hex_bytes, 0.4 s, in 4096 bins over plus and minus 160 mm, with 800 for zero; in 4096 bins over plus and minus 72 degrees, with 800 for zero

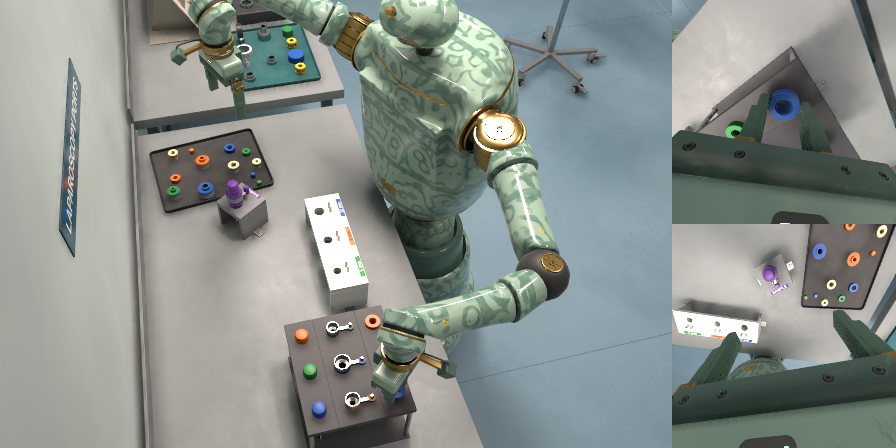R -244 866 1100, 0 100 0, -59 0 80, 110. L 112 1090 518, 1 100 -1, -58 0 -82, 35. Base. Camera 1254, 0 76 65, 100 0 0

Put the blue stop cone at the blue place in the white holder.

8008008008008008000005996065C67F57FF96EB6A800800800
